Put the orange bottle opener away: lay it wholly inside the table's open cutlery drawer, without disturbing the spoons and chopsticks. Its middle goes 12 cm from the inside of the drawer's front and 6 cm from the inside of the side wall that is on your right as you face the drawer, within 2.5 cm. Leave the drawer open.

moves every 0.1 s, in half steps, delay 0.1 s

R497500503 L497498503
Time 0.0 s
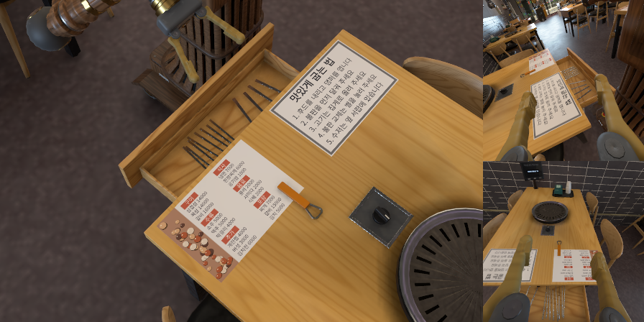C565 R488708401565545439426518435100e392731442 L574741484423535446444503583100e590679575

R501504499 L497498503
R508516494500498503500
R520536483500498506500
R533556476502496507500
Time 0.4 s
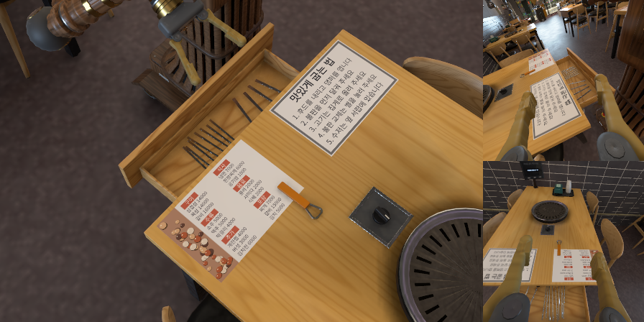C565 R489710400565546439426517435100e392731442 L574741484423535446444503582100e590679575

R544576467502494510500
R552590461503492511500
R556598456502492513500
R559600456502492513460
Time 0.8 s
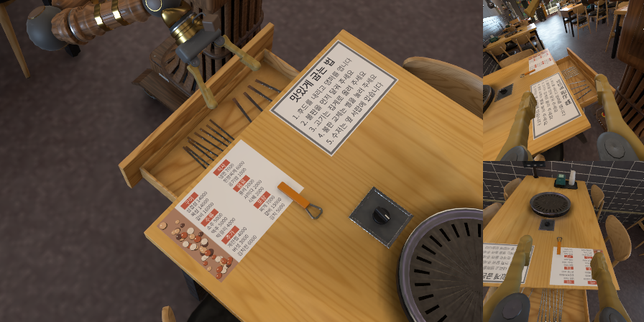C565 R498724394564551442428514432100e393729441 L574741484424535446444503582100e590679575

R559602456501492514460
R559602456502492515460
R557602455504492514467
R557600455504492514500
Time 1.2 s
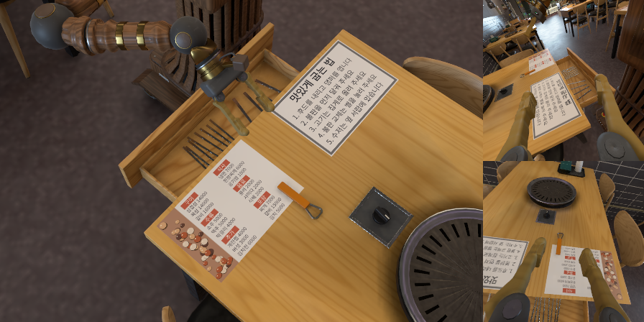C565 R508742386562557446430509429049e398722436 L574741484424535446443503582100e590679575

R557600455502492513500
R559600456501492514500
R559600456501492514500
R559600456502492513500
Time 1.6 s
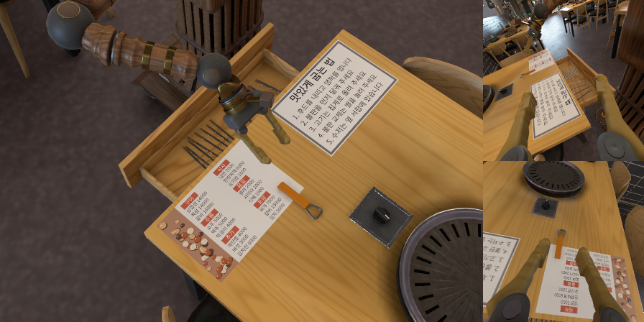C565 R519759377559563450433504426046e410713430 L574741484424535446443503582100e590679575

R557598458503494511500
R555598461502496510500
R549590466
R541578473500498503500
